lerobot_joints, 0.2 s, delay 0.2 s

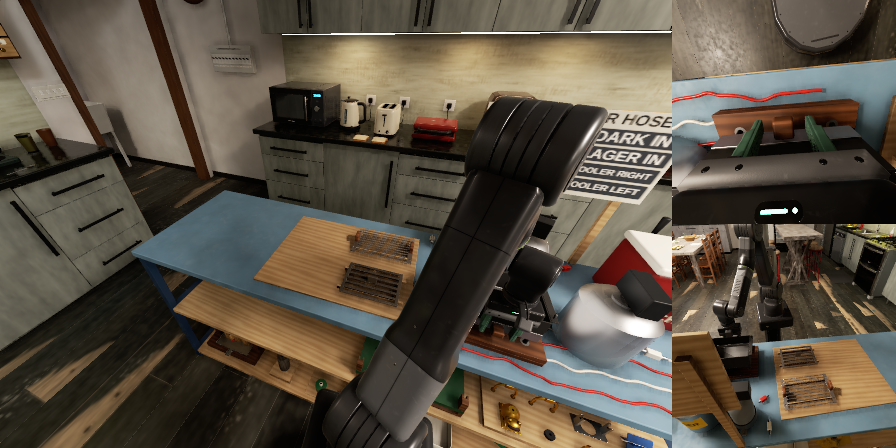R joints 33 36 99 0 45 -26, 389 -288 904, -1 0 -100, 12 99 0, 60. Torso joints 459. Base. Camera -84 20 1517, 79 20 -58, 25 -97 0
{"j1.pos": 32.6, "j2.pos": 36.0, "j3.pos": 98.9, "j4.pos": -0.2, "j5.pos": 45.4, "j6.pos": -25.7, "grip.pos": 54, "t1.pos": 459.1, "forward.pos": 0.0, "left.pos": 0.0, "turn_left.pos": 0.0}

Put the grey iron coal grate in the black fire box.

{"j1.pos": 32.7, "j2.pos": 35.1, "j3.pos": 98.8, "j4.pos": -0.2, "j5.pos": 46.3, "j6.pos": -25.8, "grip.pos": 54, "t1.pos": 459.1, "forward.pos": -0.2, "left.pos": -0.1, "turn_left.pos": 0.0}
